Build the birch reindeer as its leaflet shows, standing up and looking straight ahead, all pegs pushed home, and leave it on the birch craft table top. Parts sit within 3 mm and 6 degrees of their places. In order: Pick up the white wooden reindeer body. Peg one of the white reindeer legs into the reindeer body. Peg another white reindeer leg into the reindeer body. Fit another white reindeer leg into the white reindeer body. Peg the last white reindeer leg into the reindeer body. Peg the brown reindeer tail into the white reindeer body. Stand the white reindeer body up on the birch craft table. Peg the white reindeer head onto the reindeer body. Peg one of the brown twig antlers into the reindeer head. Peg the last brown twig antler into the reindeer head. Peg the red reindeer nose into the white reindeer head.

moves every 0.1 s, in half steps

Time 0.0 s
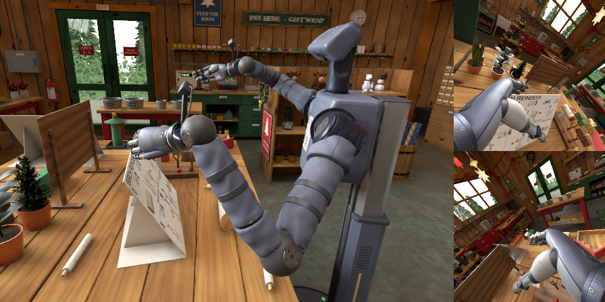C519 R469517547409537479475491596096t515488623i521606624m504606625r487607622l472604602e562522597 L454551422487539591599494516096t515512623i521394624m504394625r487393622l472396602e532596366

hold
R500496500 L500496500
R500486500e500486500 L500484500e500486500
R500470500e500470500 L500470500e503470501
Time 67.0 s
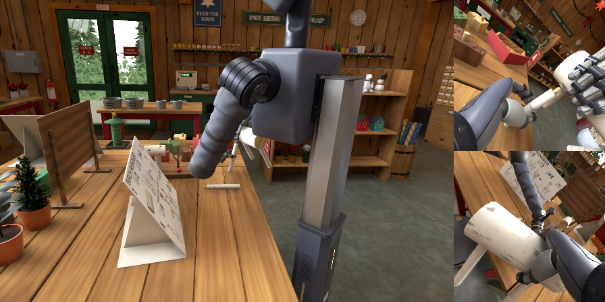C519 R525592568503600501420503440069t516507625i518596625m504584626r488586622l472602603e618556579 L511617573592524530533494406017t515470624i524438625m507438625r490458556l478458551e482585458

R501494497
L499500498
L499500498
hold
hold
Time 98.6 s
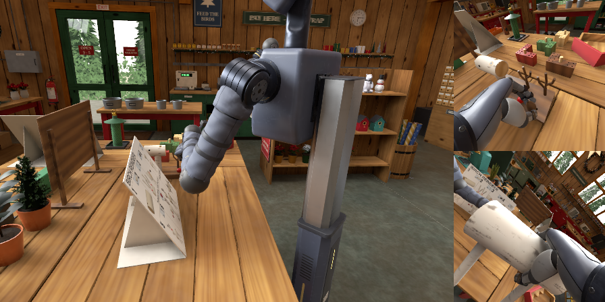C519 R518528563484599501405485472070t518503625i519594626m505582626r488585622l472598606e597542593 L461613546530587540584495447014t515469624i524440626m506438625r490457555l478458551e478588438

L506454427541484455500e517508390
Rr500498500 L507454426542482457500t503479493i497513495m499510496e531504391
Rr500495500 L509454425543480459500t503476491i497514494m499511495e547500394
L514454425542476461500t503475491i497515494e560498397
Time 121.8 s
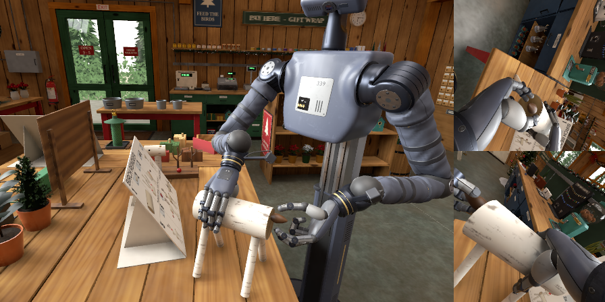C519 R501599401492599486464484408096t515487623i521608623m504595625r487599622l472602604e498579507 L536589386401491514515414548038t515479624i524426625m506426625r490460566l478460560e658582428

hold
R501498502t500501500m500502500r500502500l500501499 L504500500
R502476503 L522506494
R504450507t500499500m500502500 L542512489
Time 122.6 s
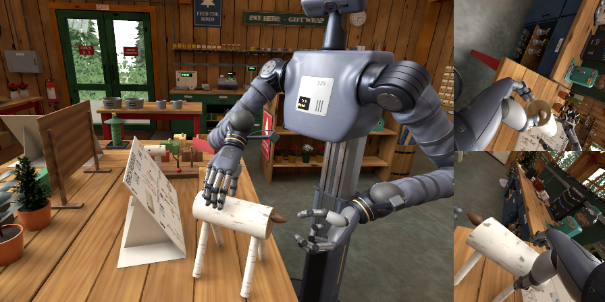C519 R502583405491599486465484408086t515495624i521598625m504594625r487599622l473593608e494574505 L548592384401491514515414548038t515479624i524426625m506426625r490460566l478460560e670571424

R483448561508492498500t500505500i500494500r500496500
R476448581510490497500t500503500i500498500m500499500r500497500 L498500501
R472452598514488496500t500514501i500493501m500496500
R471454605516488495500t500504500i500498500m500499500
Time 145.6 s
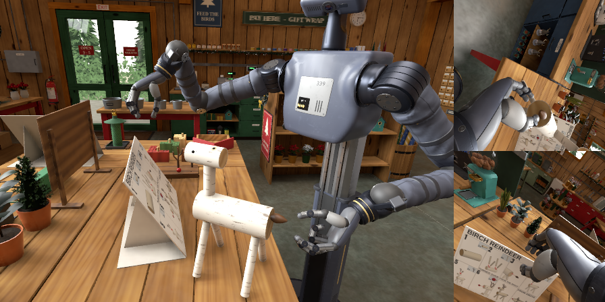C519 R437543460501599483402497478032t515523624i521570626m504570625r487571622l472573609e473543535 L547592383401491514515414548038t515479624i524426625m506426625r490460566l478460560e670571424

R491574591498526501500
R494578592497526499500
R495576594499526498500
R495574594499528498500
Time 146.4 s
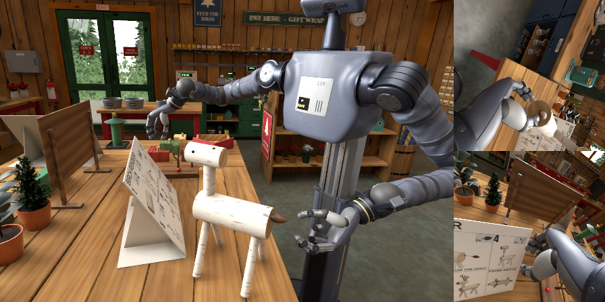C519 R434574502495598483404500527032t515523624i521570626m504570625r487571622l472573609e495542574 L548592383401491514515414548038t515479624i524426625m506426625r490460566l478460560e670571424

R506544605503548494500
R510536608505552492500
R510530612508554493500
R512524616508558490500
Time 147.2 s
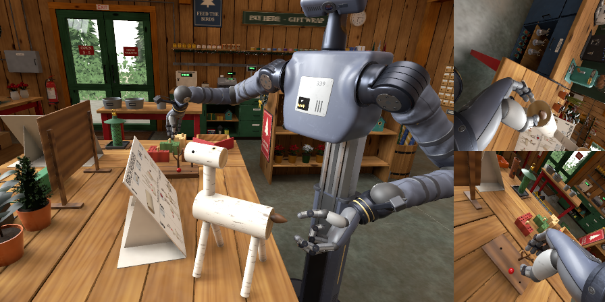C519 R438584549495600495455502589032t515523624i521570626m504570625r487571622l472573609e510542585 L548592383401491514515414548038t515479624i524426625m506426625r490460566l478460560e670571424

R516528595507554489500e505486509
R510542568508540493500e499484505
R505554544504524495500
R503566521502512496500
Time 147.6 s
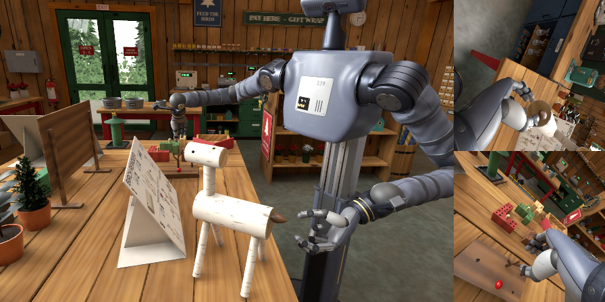C519 R440592566500600499484501599032t515523624i521570626m504570625r487571622l472573609e511541586 L548592384401491514515414548038t515479624i524426625m506426625r490460566l478460560e670571424

R503568505
R502542499
R502514499
hold
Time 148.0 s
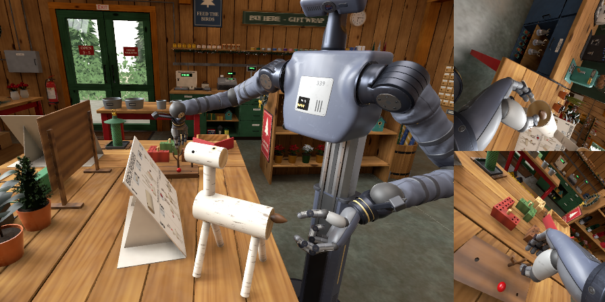C519 R440602566501600500486500599032t515523624i521570626m504570625r487571622l472573609e511544584 L547592383401491514514414548038t515479624i524426625m506426625r490460566l478460560e670571424

hold
R499520498
R499544498
R499552498
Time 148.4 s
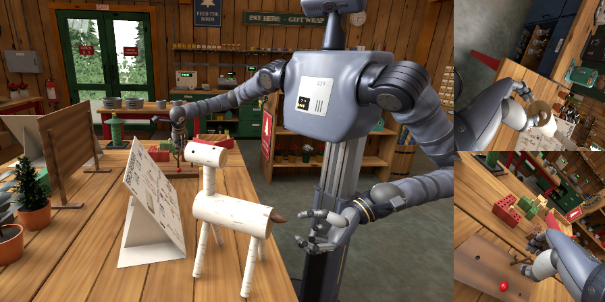C519 R440608566501600500486500599032t515523624i521570626m504570625r487571622l472573609e511546583 L548592383401491514515414548038t515479624i524426625m506426625r490460566l478460560e670571424

R500550500e500516493
R502548499499500503500
R501546497
R499540498
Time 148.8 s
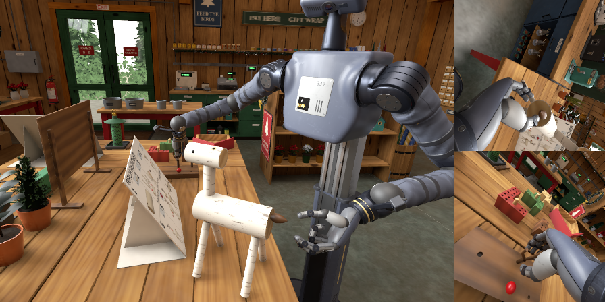C519 R440619566500600500486500599032t515523624i521570626m504570625r487571622l472573609e511550581 L548592383401491514515414548038t515479624i524426625m506426625r490460566l478460560e670571424

R500536500
R500532500
R500528500
R500516500
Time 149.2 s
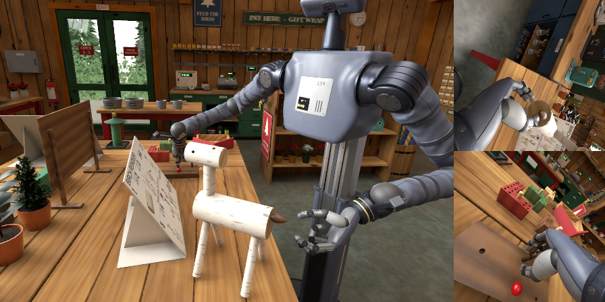C519 R440625566500600500485500599032t515523624i521570626m504570625r487571622l472573609e512554579 L547592383401491514514414548038t515479624i524426625m506426625r490460566l478460560e670571424

hold
hold
Rt500504500i500495500m500496500r500495500l500496500
Rt500505500i500494500m500495500l500495500
Ri500494500m500495500r500494500l500495500
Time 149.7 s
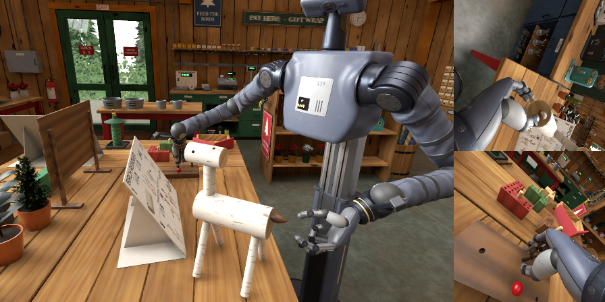C519 R440625566500600500485500599026t515526624i521566626m504567625r487568622l472570609e512555579 L548592383401491514515414548038t515479624i524426625m506426625r490460566l478460560e670571424

Rt500504500i500494500m500495500r500494500l500495500
Rt500504500i500494500m500495500r500494500l500495500
Rt500504500i500494500m500495500r500494500l500495500
Rt499504500i500494500m500495500r500494500l500495500
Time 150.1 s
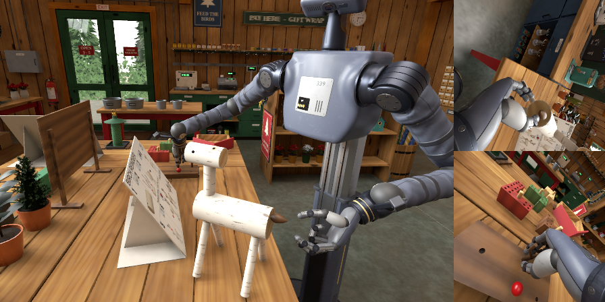C519 R440625566500600500485500599016t516530624i521560626m504562625r487561622l472564609e512555579 L548592383401491514515414548038t515479624i524426625m506426625r490460566l478460560e670571424

Rt499504500i500494500m500495500r500494500l500495500
Rt500504500i500493500m500495500r500494500l500495500
Rt500505500m500495500r500494500l500495500
Rt500503500m500495500l500495500
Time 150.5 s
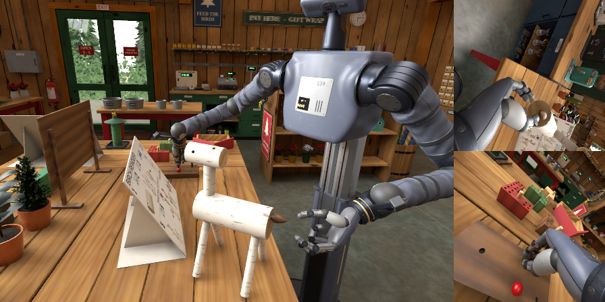C519 R440625566500600500485500599005t515535625i521553626m504556626r487553622l472557609e512555579 L548592383401491514515414548038t515479624i524426625m506426625r490460566l478460560e670571424

Rt500504499i499496499m500499499r500495500l500492500
Rt501508497i499495498m500498498
Rt501512495i499494497m500497497
Rt501509497i500496498
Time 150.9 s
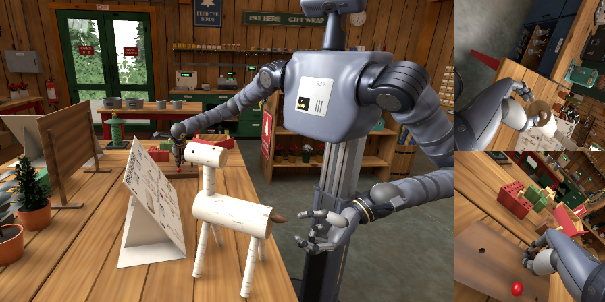C519 R440625566500600500485500599000t516538624i521548625m504556626r487548622l472550609e512555579 L548592383401491514515414548038t515479624i524426625m506426625r490460566l478460560e670571424

Rt499506499i500499500m500495498r500499499l500499500
Rt499505499m501494498
hold
Rm501493497
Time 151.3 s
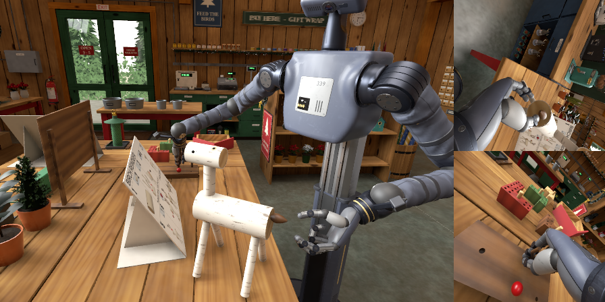C519 R440625566500600500485500599000t516538624i521548625m504556626r487547621l472549609e512555579 L548592383401491514515414548038t515479624i524426625m506426625r490460566l478460560e670571424

hold
Rt498506498
Rt498507498
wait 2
R500492500
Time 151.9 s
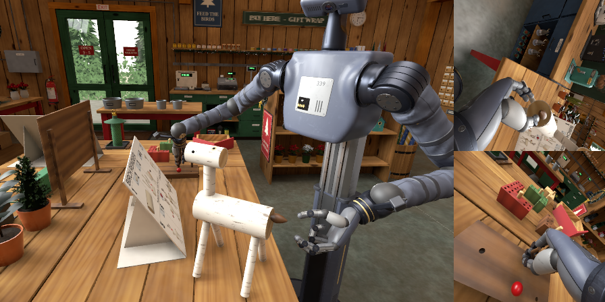C519 R440625566500600500485500599000t516538624i521548625m504556626r487547621l472549609e512555579 L548592383401491514515414548038t515479624i524426625m506426625r490460566l478460560e670571424

R500484500t498508497
R500474500m500492497
R500468500m500492496
R500478500
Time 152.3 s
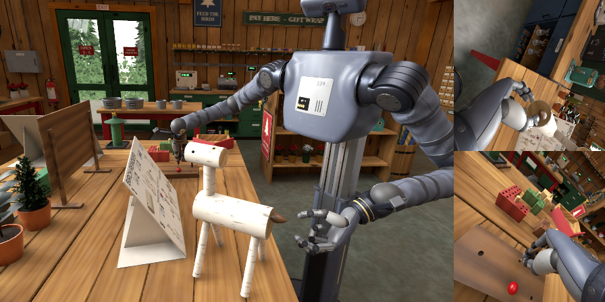C519 R440620566499600500485500599000t516538624i521548625m504556626r487547621l472549609e512552580 L548592383401491514515414548038t515479624i524426625m506426625r490460566l478460560e670571424

hold
Rt498508497i500495498m501493497
hold
R497496499 L499498498499502498500
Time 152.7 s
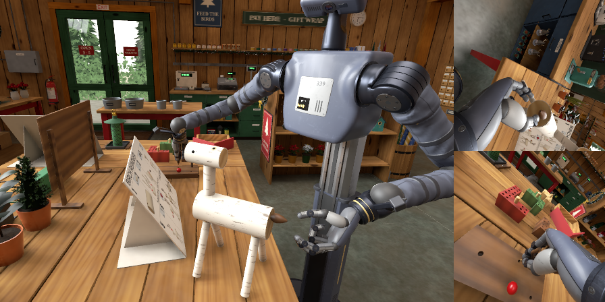C519 R440619566500600500485500599000t515538624i521547624m504556626r487547621l472549609e512552580 L547592383401492514514414548038t515479624i524426625m506426625r490460566l478460560e670571424

R494480501t498509497e491484505 L490486494493508500500
R490460499500498500500 L481472491486514499500e496498446
R493454476497490499500 L477466488483516498500
R499458452495482499500 L476466486483516498500
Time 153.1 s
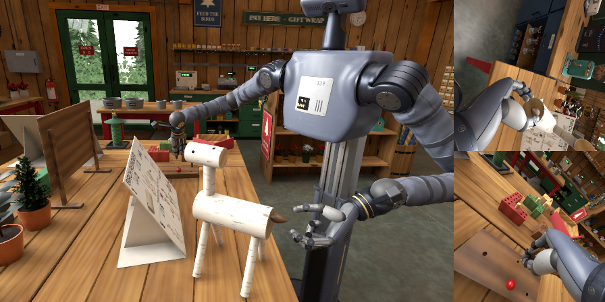C519 R439611562500600498480501598000t515537624i521547624m504556626r487547621l472549609e510547582 L543586382403495525519419556038t515479624i524426625m506426625r490460566l478460560e669571415

R509464428492474498500 L476466486483518498500
R512464410488468500500 L476466486484518500500
R514464401488466500500 L476466486484516500500
R514466401487464498500e483492494 L477466488483516498500
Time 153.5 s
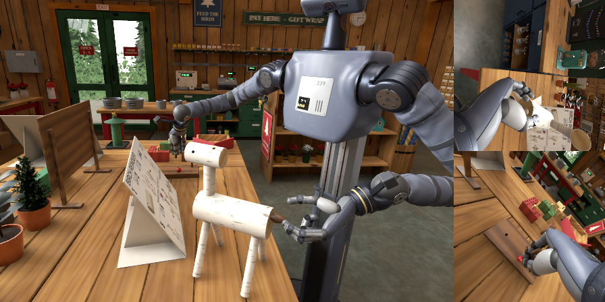C519 R441604545501600492460508592000t515537624i521547624m504556626r487547621l472549609e509547581 L539580380407498536525425562038t515479624i524426625m506426625r490460566l478460560e667570400

R514466401487464498500 L477464488481518499500
R514464401488464500500 L476466486481518499500
R514464401488464500500 L474466487483516498500
R514464401488466500500 L474464487484516500500
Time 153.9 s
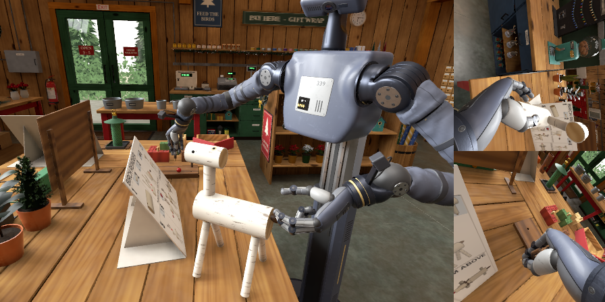C519 R445595520506599484435516574000t515537624i521547624m504556626r487547621l472549609e504547578 L533571377413506549534435568038t515479624i524426625m506426625r490460566l478460560e662566385

R517462402488466500500 L476464486484516500500e478464434
R518460404489466502500 L477466488483516498500
R519460405490466503500 L475466489481518499500
R521458406489464504500 L477468488484516500500
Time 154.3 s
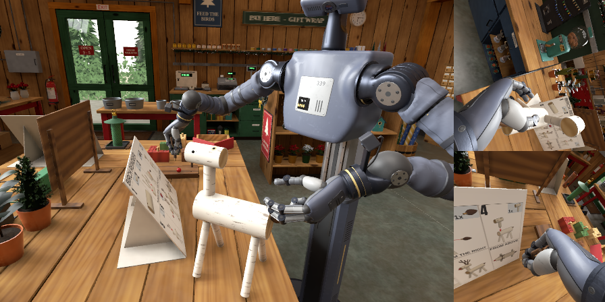C519 R450586499509597479417519553000t515537624i521547624m504556626r487547621l472549609e498552570 L527564375420514559543444571038t515479624i524426625m506426625r490460566l478460560e657558371

R521456406490464506500m500492496 L486480492490510499500
R522454408491466505500
R525452409491466505500
R526452410491466508500e465508444
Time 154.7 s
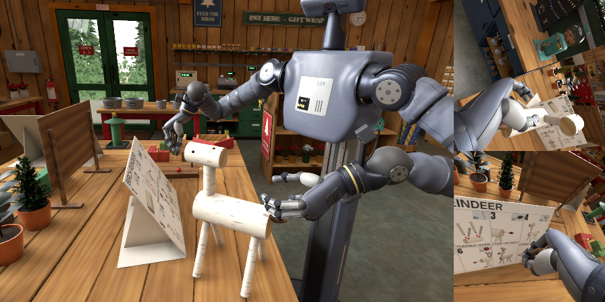C519 R455577481511596476407518531000t515537624i521547624m503556626r487547621l472549609e491557557 L526563374422516561545446571038t515479624i524426625m506426625r490460566l478460560e655555367

R526450410492466510500e459488450 L500498500
R526450410492466510500e460488444
R528450409492466510500e465498437 L500500500
R530450413492466510500
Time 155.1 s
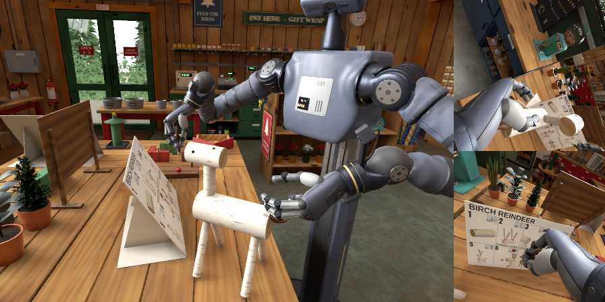C519 R461566460510596473401512505000t515537624i521547624m503556626r487547621l472549609e483556544 L526562374422516561545446571038t515479624i524426625m506426625r490460566l478460560e654555367

R535450417493464511500
R539452421495464515500
R544452425497462518500
R548452428497460523500
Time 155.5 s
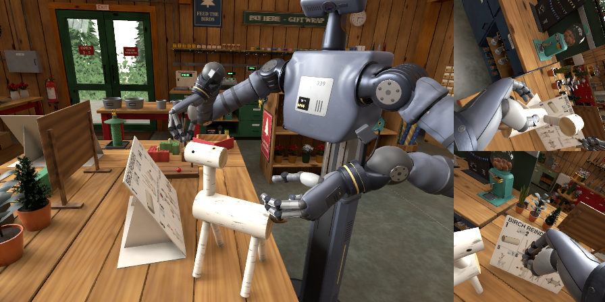C519 R470556443508596472403501476000t515537624i521547624m503556626r487547621l472549609e477555528 L526562374422516561545446571038t515479624i524426625m506426625r490460566l478460560e655555367

R553454432498460524500
R558454438500460528500
R563454442501458530500
R568456446502456531500e486466441
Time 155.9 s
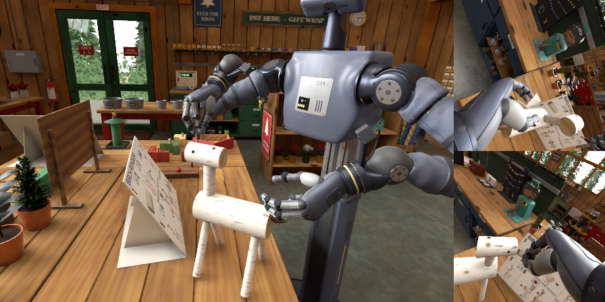C519 R484544427494596473420479444000t515537624i521547624m503556626r487547621l472549609e474550514 L526562374422516561545446571038t515479624i524426625m506426625r490460566l478460560e655555367

R569458448503456533500e487462443
R568458450503458533500
R563466454504462530500
R550480459504468526500
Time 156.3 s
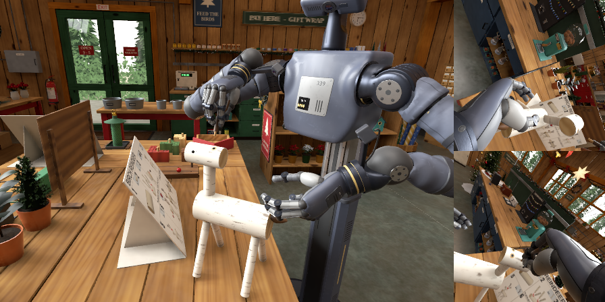C519 R498536416479594472448465423000t515537624i521547624m503556626r487547621l472549609e472542500 L527562374422516561545446571038t515479624i524426625m506426625r490460566l478460560e655555367

R526506469500478516500
R506526478
R497520490500498500500
R497506499t497509497m501491496
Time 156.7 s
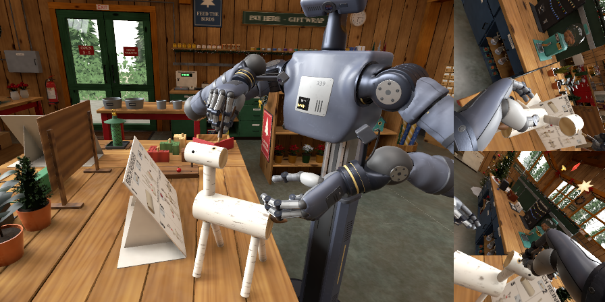C519 R500539412476593471455463419000t515537624i521547624m503556626r487547621l472549609e473543498 L526562374422516561545446571038t515479624i524426625m506426625r490460566l478460560e655555367

hold
hold
hold
R500500500
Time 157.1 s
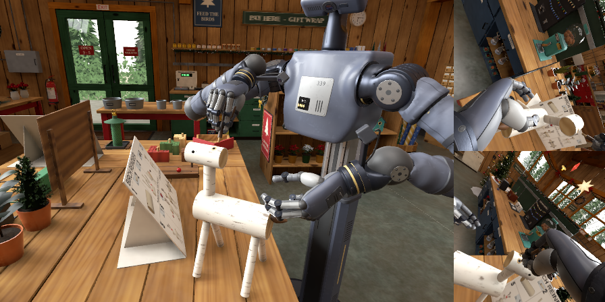C519 R500539412476593470455463419000t514537624i521547624m504555626r487547621l472549609e473543498 L527562374422516561545446571038t515479624i524426625m506426625r490460566l478460560e655555367

R499502498498504497500
R498506497494514494500
R498508497494514494500
hold
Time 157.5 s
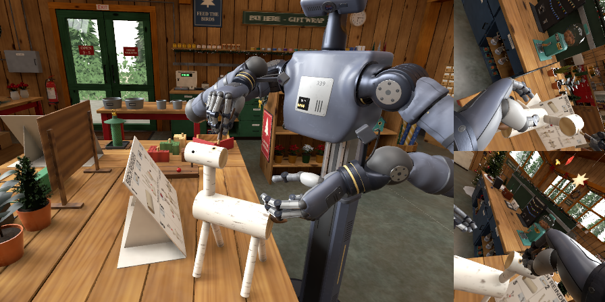C519 R499540412477592469448462424000t514537624i521547624m504555626r487547621l472549609e474545497 L526562374422516561545446571038t515479624i524426625m506426625r490460566l478460560e655555367

R500502500500502500500
hold
hold
R500498500
hold
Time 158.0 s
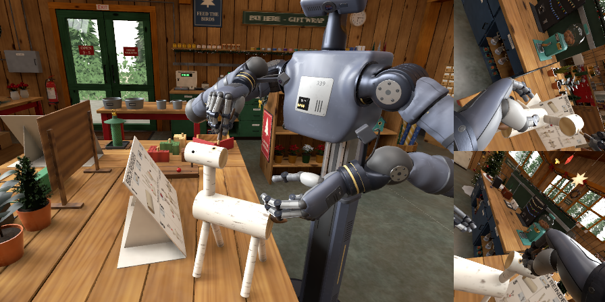C519 R499540412477592469447462424000t514537624i521547624m504555626r487547621l472549609e474545496 L526562374422516561545446571038t515479624i524426625m506426625r490460566l478460560e655555367

R499500498503498501500
R499502498503496501500
R499502498
R497506499501498502500
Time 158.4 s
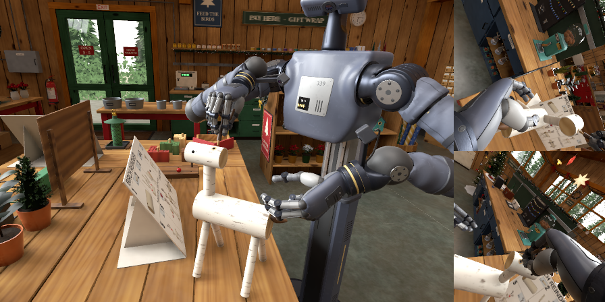C519 R499541411477593470449463423000t514537624i521547624m504555626r487547621l472549609e474545497 L526562374422516561545446571038t515479624i524426625m506426625r490460566l478460560e655555367

R497508499
R499508498
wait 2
R500500500
hold
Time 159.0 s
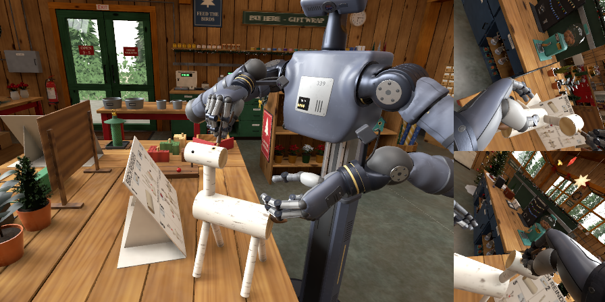C519 R499542411477593470450463422000t514537624i521547624m504555626r487547621l472549609e474545497 L527562374422516561545446571038t515479624i524426625m506426625r490460566l478460560e655555367

R500500500
R499504498
R497510495
R497516495
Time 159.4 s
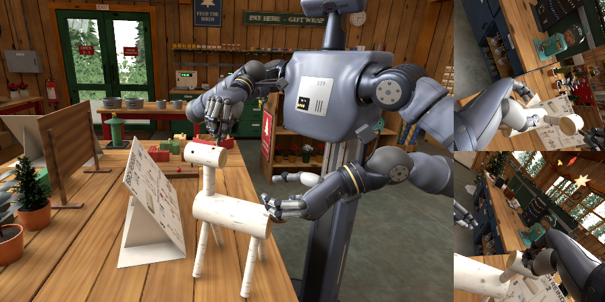C519 R498544410477593470450462422000t514537624i521547624m504555626r487547621l472549609e475546497 L527562374422516561545446571038t515479624i524426625m506426625r490460566l478460560e655555367

R497516495
R498518497
R497524495
R494528494
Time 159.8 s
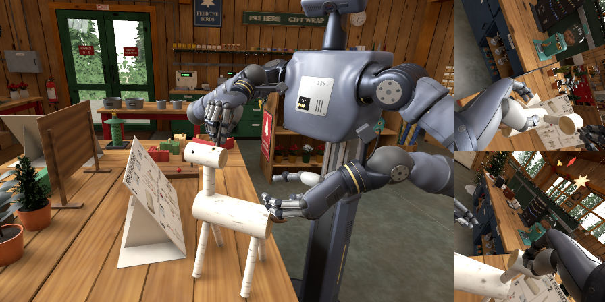C519 R498546409476592470450462422000t514537624i521547624m504555625r487547621l472549609e475547498 L527562374422516561545446571038t515479624i524426625m506426625r490460566l478460560e655555367

R493526492
R496526493t502512496m501496498
R496524493501500497500
hold
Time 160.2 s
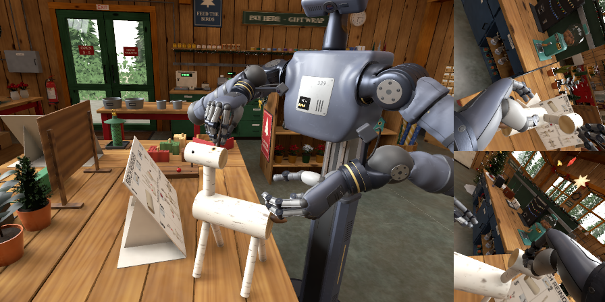C519 R498546409476592470450462422000t514537624i521547624m504556626r487547621l472549609e475548498 L527562375422516561545446572038t515479624i524426625m506426625r490460566l478460560e655555367

hold
R493526492
R493530492
hold
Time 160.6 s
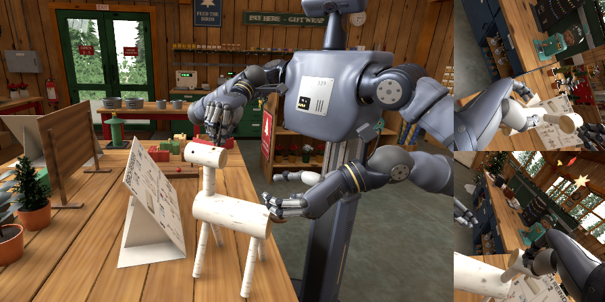C519 R498546409476592470450462422000t515537624i521547624m504556626r487547621l472549609e475548498 L527562375422516561545446572038t515479624i524426625m506426625r490460566l478460560e655555367

hold
hold
R491532489
R491534489
hold
